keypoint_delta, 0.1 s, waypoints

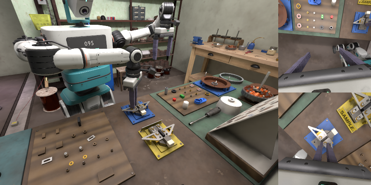R -20 401 538, 1 100 0, -31 0 -95, 16. L 154 226 842, 0 100 0, -74 0 -68, 128. Base. Camera 444, 1 52 85, 100 -2 0

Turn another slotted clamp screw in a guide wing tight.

R499500498493500501508500498 L500500499 B499500500
